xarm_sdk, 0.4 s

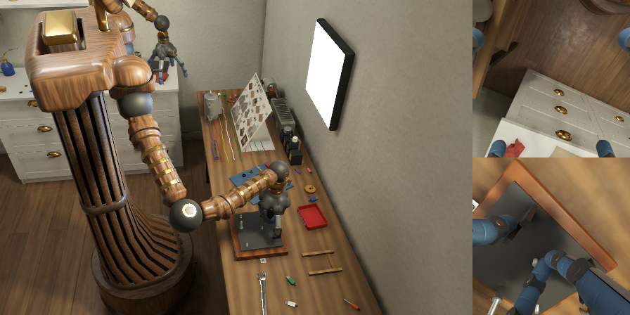R 550 -503 914, -1 0 -100, -18 -98 0, 118, tips 0 -67 178, 2 0 179, 0 71 178, -10 0 179. L 330 528 1127, 0 0 -100, -49 -87 0, 195, tips 0 110 179, 110 0 179, 0 -110 179, -110 0 179. Base. Camera 17 -1461 2166, 27 72 -64, 94 -33 2
right.set_servo_cartesian([549.9, -503.4, 913.6, -180.0, 0.5, -10.5])
right.set_gripper_position(514)
right.move_thumb(0.0, -66.7, 178.2)
right.move_index(2.1, 0.3, 179.5)
right.move_middle(-0.4, 71.1, 178.5)
right.move_ring(-9.7, 0.4, 179.4)
left.set_servo_cartesian([329.9, 527.8, 1127.4, 179.8, 0.0, -29.0])
left.set_gripper_position(850)
left.move_thumb(0.0, 109.7, 178.8)
left.move_index(109.8, 0.0, 178.8)
left.move_middle(0.0, -109.8, 178.8)
left.move_ring(-109.8, 0.0, 178.8)
base.move(0.0, 0.0, 0.0)

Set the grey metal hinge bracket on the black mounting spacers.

right.set_servo_cartesian([552.4, -503.8, 911.8, -179.9, 0.1, -10.2])
right.set_gripper_position(450)
right.move_thumb(0.0, -20.7, 162.3)
right.move_index(-52.6, 0.3, 122.1)
right.move_middle(3.4, 6.1, 152.5)
right.move_ring(44.6, 0.5, 122.4)
left.set_servo_cartesian([329.6, 527.8, 1127.3, 179.8, 0.0, -29.0])
